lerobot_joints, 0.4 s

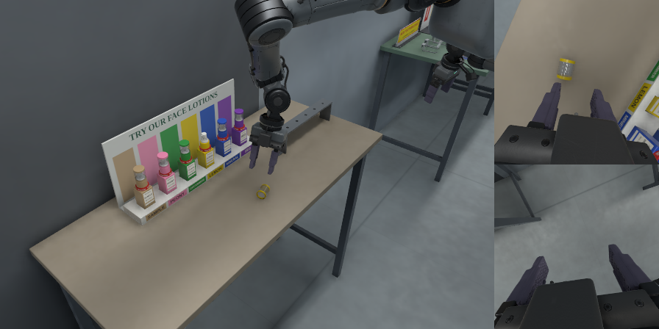R joints -29 10 -7 129 -6 -89 2, 299 -238 933, 19 -6 -98, 25 -96 11, 94. L joints 21 86 -71 112 -57 -31 -112, 191 521 901, -13 25 -96, 70 71 9, 47. Torso joints 577. Base. Camera -647 919 1611, 73 -31 -60, -39 -92 0
{"right_j1.pos": -28.7, "right_j2.pos": 10.1, "right_j3.pos": -6.5, "right_j4.pos": 129.0, "right_j5.pos": -6.1, "right_j6.pos": -89.1, "right_j7.pos": 1.9, "right_grip.pos": 100, "left_j1.pos": 21.1, "left_j2.pos": 86.5, "left_j3.pos": -70.8, "left_j4.pos": 112.4, "left_j5.pos": -56.9, "left_j6.pos": -31.4, "left_j7.pos": -111.6, "left_grip.pos": 50, "t1.pos": 576.9, "forward.pos": 0.0, "left.pos": 0.0, "turn_left.pos": 0.0}

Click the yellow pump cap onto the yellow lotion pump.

{"right_j1.pos": -28.7, "right_j2.pos": 10.0, "right_j3.pos": -6.5, "right_j4.pos": 129.0, "right_j5.pos": -6.1, "right_j6.pos": -89.0, "right_j7.pos": 1.8, "right_grip.pos": 100, "left_j1.pos": 21.7, "left_j2.pos": 79.4, "left_j3.pos": -70.9, "left_j4.pos": 106.4, "left_j5.pos": -67.4, "left_j6.pos": -32.1, "left_j7.pos": -110.7, "left_grip.pos": 50, "t1.pos": 577.0, "forward.pos": -0.1, "left.pos": 0.1, "turn_left.pos": 0.0}
